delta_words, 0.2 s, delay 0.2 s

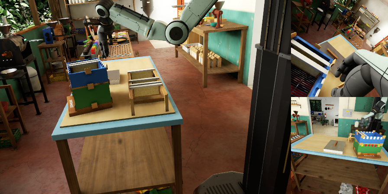R -236 271 1243, 0 100 2, -27 -2 96, 28, tips 19 33 149, 31 80 149, 8 79 150, -14 48 80. Base. Camera 1403, -3 40 91, 100 8 0

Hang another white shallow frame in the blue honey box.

R right 86 down 58 near 2 tipnear 1 cw 4 close 1t500501500i500500500m500500500r500500500 B500500500
